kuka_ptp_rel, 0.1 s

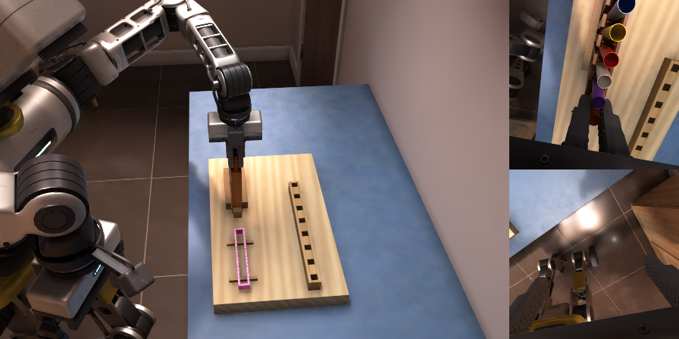R joints -16 135 37 102 -46 93 -146, 373 -278 1200, 0 0 -100, 0 -100 0, 110. L joints 118 66 -118 119 -81 83 -20, 376 278 992, 0 0 -100, 94 34 0, 11. Torso joints 424. Base. Camera 646 -572 1754, -19 72 -66, 97 26 0

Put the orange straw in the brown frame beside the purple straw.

L: PTP_REL {A1 0.02, A2 0.05, A3 0.00, A4 0.04, A5 -0.01, A6 0.02, A7 0.02}
L: GRIP(43.9)
